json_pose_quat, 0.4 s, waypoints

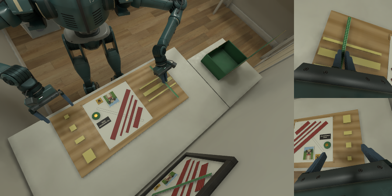R 488 -244 157, 55 22 -81, 37 -93 0, 110. L 466 358 58, 54 17 -83, 30 -95 0, 11. Base. Camera 754 -11 802, -27 26 -93, 39 91 15
{"right": {"position": [0.488, -0.244, 0.157], "rotation": [0.059, -0.933, -0.181, -0.306], "gripper": 0.110}, "left": {"position": [0.466, 0.358, 0.058], "rotation": [0.043, -0.945, -0.145, -0.290], "gripper": 0.011}, "base": [0.000, 0.000, 0.000]}

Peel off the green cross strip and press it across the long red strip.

{"right": {"position": [0.488, -0.243, 0.156]}, "left": {"position": [0.494, 0.262, 0.070], "rotation": [0.071, -0.930, -0.228, -0.281], "gripper": 0.009}}
